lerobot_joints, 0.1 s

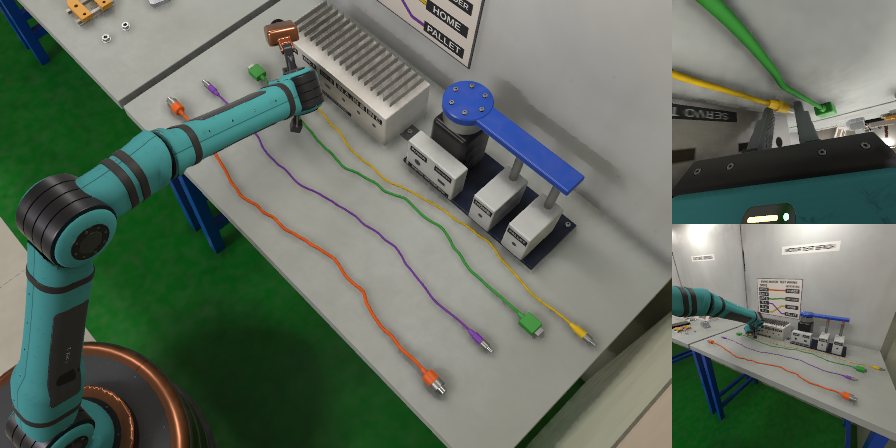R joints -12 25 88 50 51 -85, 920 317 19, 25 66 -71, -93 36 0, 28. Camera 430 -598 1261, 25 39 -89, 80 -59 -3
{"j1.pos": -12.0, "j2.pos": 25.3, "j3.pos": 87.9, "j4.pos": 50.1, "j5.pos": 50.6, "j6.pos": -84.8, "grip.pos": 26}

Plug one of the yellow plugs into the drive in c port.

{"j1.pos": -11.9, "j2.pos": 25.5, "j3.pos": 87.7, "j4.pos": 49.9, "j5.pos": 51.1, "j6.pos": -84.9, "grip.pos": 4}
